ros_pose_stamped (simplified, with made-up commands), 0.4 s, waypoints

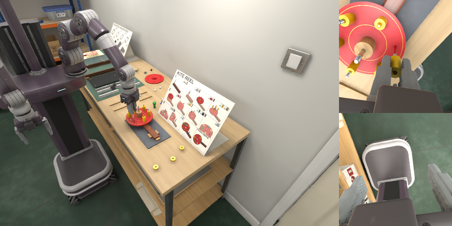R 334 -104 100, 0 0 -100, 0 -100 0, 94. L 454 343 129, 1 1 -100, 43 -90 0, 16. Base. Camera 1203 45 755, -62 46 -64, 59 81 0
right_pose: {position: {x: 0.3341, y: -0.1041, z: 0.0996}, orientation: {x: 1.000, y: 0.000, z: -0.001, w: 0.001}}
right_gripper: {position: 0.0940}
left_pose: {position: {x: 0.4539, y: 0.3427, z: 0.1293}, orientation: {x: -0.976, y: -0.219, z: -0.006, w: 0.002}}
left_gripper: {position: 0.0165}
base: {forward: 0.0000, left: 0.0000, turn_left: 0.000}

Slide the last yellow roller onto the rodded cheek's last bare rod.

right_pose: {position: {x: 0.3342, y: -0.1039, z: 0.0997}, orientation: {x: 1.000, y: 0.000, z: -0.001, w: 0.001}}
left_pose: {position: {x: 0.4527, y: 0.3423, z: 0.1128}, orientation: {x: -0.976, y: -0.219, z: -0.006, w: 0.001}}
left_gripper: {position: 0.0002}
